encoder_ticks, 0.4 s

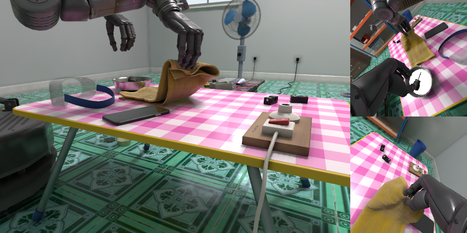R joints 63 12 -23 76 -14 -93 71, 696 -269 444, 1 -1 -100, 55 -83 1, 2, tips 14 34 125, 21 51 126, 3 52 125, -13 47 122, -27 49 109. L joints 82 35 -78 115 39 -61 32, 525 21 486, 1 1 -100, -67 74 0, 23, tips 15 -28 124, 21 -66 125, 4 -66 125, -13 -66 122, -27 -68 110. Torso joints 18. Camera 479 -911 492, 25 92 -28, 96 -27 -1
2760,2181,1782,2915,1891,995,2855,2,14,34,125,21,51,126,3,52,125,-13,47,122,-27,49,109,2981,2449,1157,3353,2495,1359,2418,23,15,-28,124,21,-66,125,4,-66,125,-13,-66,122,-27,-68,110,18

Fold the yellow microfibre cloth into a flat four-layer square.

2690,2156,1730,3051,1866,904,2884,0,19,68,109,19,32,117,4,44,121,-13,47,122,-27,49,109,2954,2651,1191,3415,2539,1438,2399,23,15,-28,124,21,-66,125,4,-65,125,-13,-66,121,-27,-68,110,18
